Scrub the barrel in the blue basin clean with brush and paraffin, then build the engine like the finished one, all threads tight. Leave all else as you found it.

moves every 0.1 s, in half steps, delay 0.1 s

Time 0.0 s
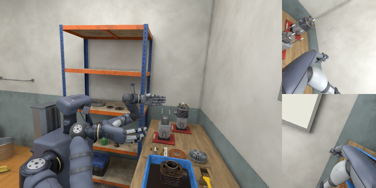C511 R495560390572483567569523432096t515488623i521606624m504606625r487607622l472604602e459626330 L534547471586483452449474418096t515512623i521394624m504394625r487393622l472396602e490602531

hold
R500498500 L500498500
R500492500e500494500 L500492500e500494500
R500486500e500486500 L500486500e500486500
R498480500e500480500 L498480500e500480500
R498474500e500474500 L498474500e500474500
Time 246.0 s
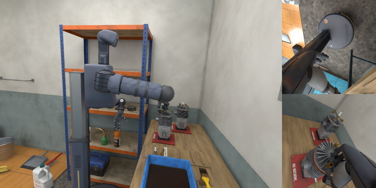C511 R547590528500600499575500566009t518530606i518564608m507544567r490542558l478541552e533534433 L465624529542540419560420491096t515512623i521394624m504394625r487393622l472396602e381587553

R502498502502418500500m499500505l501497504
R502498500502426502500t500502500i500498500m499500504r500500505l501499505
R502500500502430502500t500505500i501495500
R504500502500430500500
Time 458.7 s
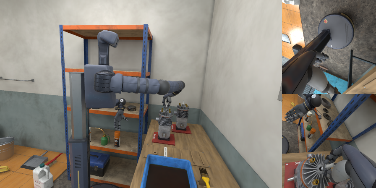C511 R557579535500600501436499577013t515532624i524559625m507562625r490543556l478542551e531528453 L465624530542540419560420492096t515512623i521394624m504394625r487393622l472396602e381588553

R500516496m499491496
R500516498
R500520500t500515496i500496499m499490496
Rt500517494i499495498m499489495
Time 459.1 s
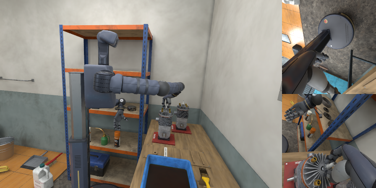C511 R556582534501600502436499577013t515532624i523559625m506561624r490544556l478542550e531530452 L465623529542540419560420491096t515512623i521394624m504394625r487393622l472396602e381588553

Rt500519493
R504516500m500489496
hold
Ri499495498
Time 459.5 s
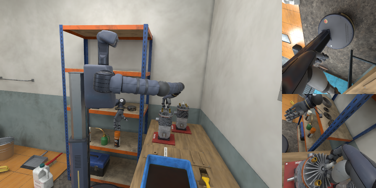C511 R556582534501600502436499577012t515532623i523559624m506561624r490544556l478542550e531530452 L465623529542540419560420491096t515512623i521394624m504394625r487393622l472396602e381588553

hold
R504508502
R506502502
R506496502
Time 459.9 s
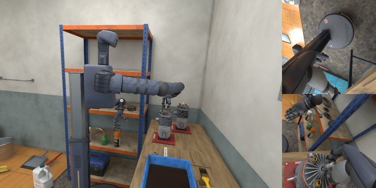C511 R556582534501600502436499577013t515533623i524559624m506561624r490544556l478542550e531530452 L465623529542540419560420491096t515512623i521394624m504394625r487393622l472396602e381588553

R504490502
Rt499515496i499496499m500489496
R498494500m500489495
hold
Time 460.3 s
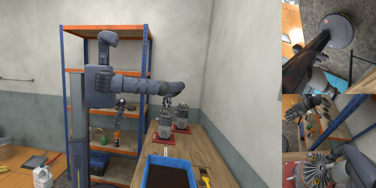C511 R557580535501600502436499577013t515532624i523559625m506562625r490544556l478542550e531529453 L465623530542540419560420492096t515512623i521394624m504394625r487393622l472396602e381588553

Rt498512496i500497499m500490496
hold
R498504498
R494508494502502500500m499490496e505500486
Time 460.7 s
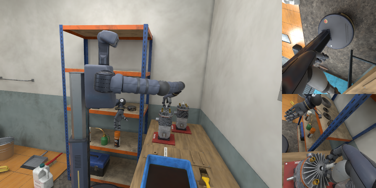C511 R557580535501600502436499577014t514532624i524559625m507562625r490544556l478542550e531529453 L465623530542540419560420492096t515512623i521394624m504394625r487393622l472396602e381588553

R496512496e504500490
R500512498
R498512500
R500512500
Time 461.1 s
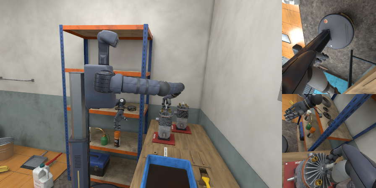C511 R556583534501600502437499578013t514532624i524559625m506562625r490544556l478542550e532530451 L465623529542540419560420491096t515512623i521394624m504394625r487393622l472396602e381588553

hold
hold
R500502500500540500500t500515495m500489495
R500502500500580502500t500511497i499499500m500491496
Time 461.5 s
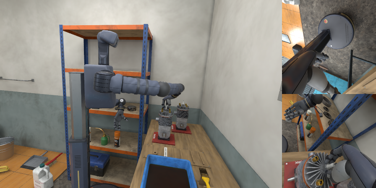C511 R556584534501600502440499580014t514532624i524558624m506561625r490544556l478542550e531531451 L465623530542540419560420491096t515512623i521394624m504394625r487393622l472396602e381588553

R500500500502586502500t499512496e513462423
R500500500502580502500t499510497
R500500500500572502500t500512497i500498499m499490496e501428470
R500500502500564502500i500497499
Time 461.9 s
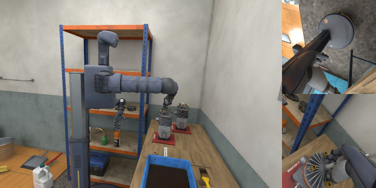C511 R556584534501600502498498600014t514532624i524559625m506562625r490544556l478542550e534523436 L465623529542540419560420491096t515512623i521394624m504394625r487393622l472396602e381589553

R500500500500558502500t500513496
R500500500502556502500t500510497i500499500m500491496
R500502500500558502500t500507498i499500500m500493497e495470516
R500502500500560502500e502514506
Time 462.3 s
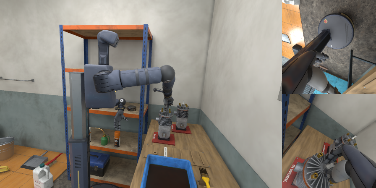C511 R556584534501600502541498591014t514532624i524559625m506562625r490544556l478542550e533508437 L465623530542540419560420492096t515512623i521394624m504394625r487393622l472396602e381588553

R500500500500562502500m500491497e506540504
R500500500500574502500t500509497i500498499m500491496
R500502500500590502500t500511497i500496499m499490496
R500500502500596502500m499489496
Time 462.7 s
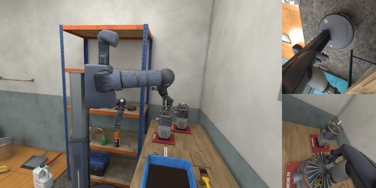C511 R556584535500600502576498565014t514532624i524560625m507563625r490544556l478542550e533512440 L465623529542540419560420491096t515512623i521394624m504394625r487393622l472396602e381587553

R500500502500598502500t500513496i499496499m499489495
R502500500500598502500e483536579
R500500500500598502500t500512496i499498499m500491496e481574575 Le500504498
R500500500500598504500t500511497e473584575
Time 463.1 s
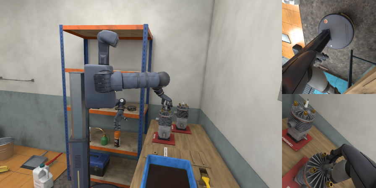C511 R557584535501600503599499489013t514532624i524559625m505562625r490544556l478542550e531517455 L465624530542540419560420491096t515512623i521394624m504394625r487393622l472396602e381588553

R500500498500598504500t500509497i500499499m500492497
R498500498500570502500t500504499i500499500m500496499
R498502500498530500500t499500500i500500501m499500500
Rt500498500i500501500m500501500
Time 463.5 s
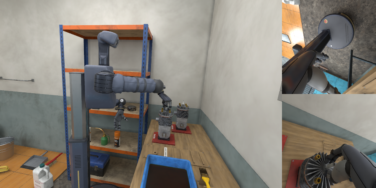C511 R557584535501600502576501435015t515532624i524560625m506563625r490544556l478542550e524529470 L465624530542540419560420492096t515512623i521394624m504394625r487393622l472396602e381589553

Rt500497500i500503500m500502500
R498502500500470500500t500496500i500504500m500504500
R498500500500428500500t500496500i500507500m500505500r500499502l500500502
R500500498500402498500r500498506l500499503e538502406
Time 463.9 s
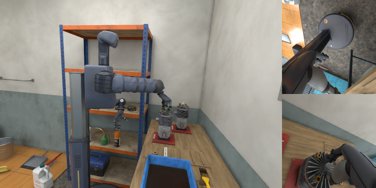C511 R557584535501600502581501441021t514528624i524563625m506565625r490544556l478542550e525529469 L465624530542540419560420492096t515512623i521394624m504394625r487393622l472396602e381589553

R498500496502396498500m501501500r500499504l501498506
R498500496502396498500r500498506l501499503
R500498498500396498500r500500503l501498503
R498498500500398498500r500500502l501499503e513496419
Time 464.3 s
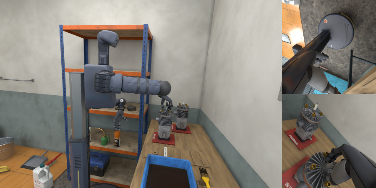C511 R556584534501600502597499523027t514526624i524568625m506568625r490541562l478540555e532529449 L465623529542540419560420491096t515512623i521394624m504394625r487393622l472396602e381588553

R498500500500398498500t501500500r500500502
R500500498502406498500r500499503e504490446
R502498498502420500500r500500502l500500501e503466470 Le500502504
R504498500502430500500r500499501l500500501e503458488
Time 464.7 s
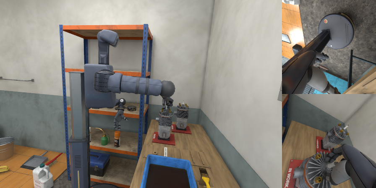C511 R556584534501600502557498582028t515526624i524568625m507568625r490541565l479539558e534527434 L465623529542540419560420492096t515512623i521394624m504394625r487393622l472396602e381587553

R504498500500434500500
R502496500500434498500
R500500498500432498500
R502500498500428498500
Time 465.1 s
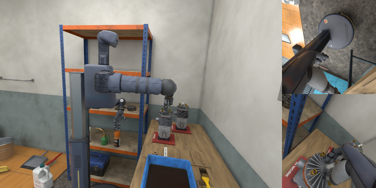C511 R556584534501600502509498600028t515526624i524568625m507568625r490540566l479539559e534525433 L465623530542540419560420491096t515512623i521394624m504394625r487393622l472396602e381588553

R502502498500420500500
R500502500500414498500
R500500502500412498500
R502498502500416498500t500502500i500499500m500497500
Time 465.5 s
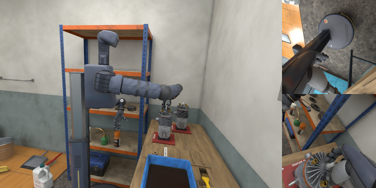C511 R556584534500600502451498587028t515526624i524568625m507568625r490540566l479539559e533534443 L465624529542540419560420491096t515512623i521394624m504394625r487393622l472396602e381588553

R500500502500444498500t500504500i500496500m500495500
Rm500495500
Rt500504500i500496500m500495500
Rt500499500i500496500m500497500
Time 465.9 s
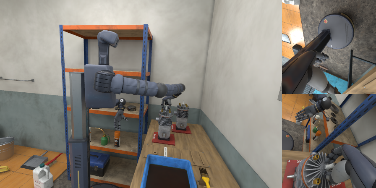C511 R556584534500600503425498566021t515528624i524564625m507563625r490540566l479539559e529534458 L465624530542540419560420492096t515512623i521394624m504394625r487393622l472396602e381588553

Rt500503499i499500500m500499499
Rt501509498i499498499m499496498r500501498l500501498
Rt501515495i499495498m499493496r500500497l501500497
R502500500500502500500t501515496r500500497l501500497
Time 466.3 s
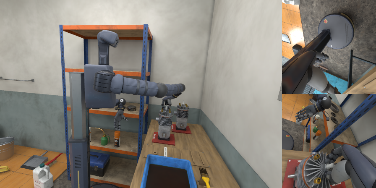C511 R556584534501600502425499566016t515531624i523562625m506562625r490540565l479539558e529533458 L465624530542540419560420492096t515512623i521394624m504394625r487393622l472396602e381588553

R500500500500528500500i499495499m500491497r500500497l501501498e514494459
R500498502500564500500t500509498i499497500m500493498r500500497l501500498
R500498500502582502500t499510497i499497499r500500497l500500498
R500500500502586502500t499509497m500494498r500500497l500500498e514486411
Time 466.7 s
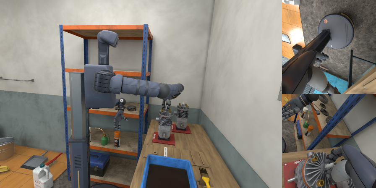C511 R557584534501600501449499586015t516532624i523561625m506562625r490540561l479539555e532533449 L465623530542540419560420491096t515512623i521394624m504394625r487393622l472396602e381588553

R500500502502584502500t499510497l500500498e511462435
R500500502502576502500t499511497i500496499m500493497r500501497l500501498
R500498502502568502500t499513496i500495499m500492497e505444476
R500498502502566502500t499512496i499496499l500501499
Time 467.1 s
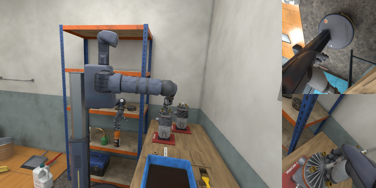C511 R556584534501600502507498600015t516532624i523561624m506562625r491541558l479540552e534526434 L465623529542540419560420491096t515512623i521394624m504394625r487393622l472396602e381588553

R500500502500566504500t500509497i499498499m499494497r499501499l500501499e500466504
R500500502500566504500e500506504 Le500502500
R500500502500568502500t500510497r499501499l500501499e500538508 Le502506500
R502500502500578502500t500512496i500497499m500493497r500502499e499546524
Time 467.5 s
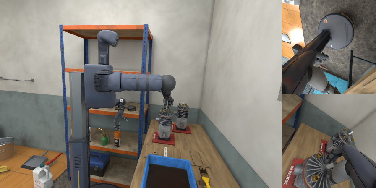C511 R556584535500600502553498585015t515532623i523561624m506562625r490542557l478541551e534520434 L465624530542540419560420492096t515512623i521394624m504394625r487393622l472396602e381587553

R502498502500594502500t501514496i500496499m500491497 Le500500500
R502498502500602502500e493510564
R502500502500604500500i499495499
R502500500500604502500t501515496e482508589
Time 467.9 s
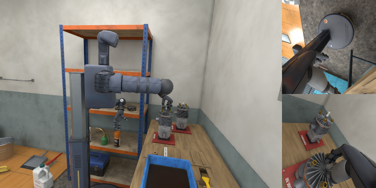C511 R557584535500600503595499531014t515532624i523560624m506562625r490543556l478542550e533526443 L465624530542540419560420491096t515512623i521394624m504394625r487393622l472396602e381588553

R502500500500604502500e474498597
R502498500498604502500
R502500500498602504500t501514496m500492497
R500500500500574504500t500506498i500499499m500496498
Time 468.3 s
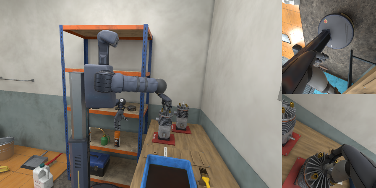C511 R557584535501600503593500464014t515532624i523559624m506562625r490543556l478542550e528528462 L465623530542540419560420491096t515512623i521394624m504394625r487393622l472396602e381588553

R500500500500534502500t500499500i500501500m500500499
Rt501498500i500502500m500501500
Rt501497500i500503500m500502500
R498500500500470500500t501496500i500504500m500504500e515488473
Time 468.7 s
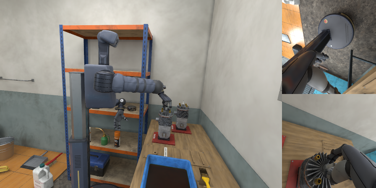C511 R557584535501600503576501435018t514529624i523561624m506563625r490543556l478542550e524530471 L465623529542540419560420491096t515512623i521394624m504394625r487393622l472396602e381588553

R498500502500428498500i500504500
R500502498498404498500m500503500e536502412
R500500496498398498500i500502501r500499502l500499501
R498500496500396500500i500502501r500498506l501498505
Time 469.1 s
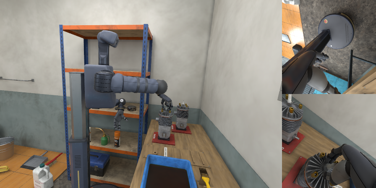C511 R557584535501600502599499484026t515526624i523565624m506568625r490543556l478542551e529529460 L465624530542540419560420492096t515512623i521394624m504394625r487393622l472396602e381588553

R498498498500396500500i500502501r500498504l500498504
R498500500500396498500r500498506l501499506e512498415
R498500500502398498500r500499505
R500500498502408500500l501500504e504490446
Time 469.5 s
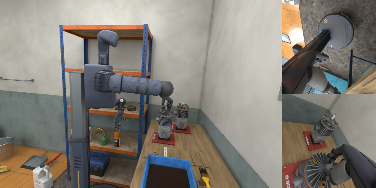C511 R556584535501600501581499559027t515526624i523568626m506568625r490540563l479539557e533528440 L465623530542540419560420492096t515512623i521394624m504394625r487393622l472396602e381587553

R502500498502422500500r500500502l500500502e503466472 Le500508502
R502498500502430500500r500500501e504460490
R502498502500432500500
R504498500500434498500
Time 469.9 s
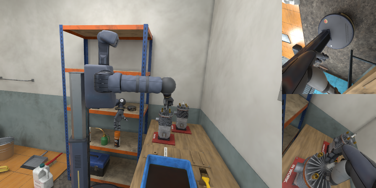C511 R556584534501600502534498594027t515526624i523568626m506568625r490540566l479539559e534523433 L465623529542540419560420491096t515512623i521394624m504394625r487393622l472396602e381588553

R502502498500434498500
R502500498500428498500
R500500498500418498500
R500502500500414498500
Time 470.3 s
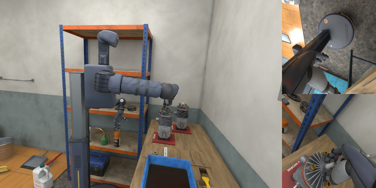C511 R557584534501600502481498598027t515526624i523568626m506568625r490540566l479539559e534531436 L465623529542540419560420491096t515512623i521394624m504394625r487393622l472396602e381588553

R500502502500414498500e486506593
R500500502500416498500t500502500i500497500m500497500
R500498500500442498500t500504500i500494500m500495500
R502498500t500504500i500494500m500495500
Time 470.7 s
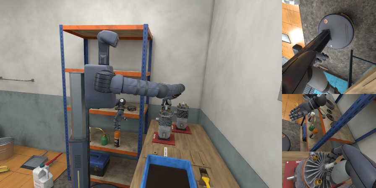C511 R556584535500600503428498569025t515527624i523566626m506567625r490540566l479539559e530533455 L465624530542540419560420492096t515512623i521394624m504394625r487393622l472396602e381588553

Rt500499500i500498500m500498500
Rt500504499i500499499m500499499
Rt501509497i499496498m500497498r500500497l500500497
Rt501513497i499494498m500495498l501500497
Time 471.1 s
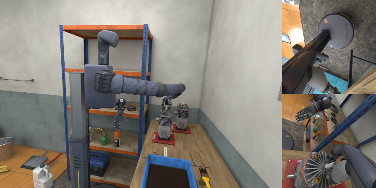C511 R557584534500600503425499566019t515530624i524563625m506563625r490540566l479539559e529533459 L465623529542540419560420491096t515512623i521394624m504394625r487393622l472396602e381588553

R500500500500502500500t501509498m500496499r500500497
R500500500500528500500t500509498i499494499m500496499r500500497l501501498
R500500500500562500500t500510497i499493498m500495498l500500498e524504413
R500500498500580502500t500511497r500500497l500500498
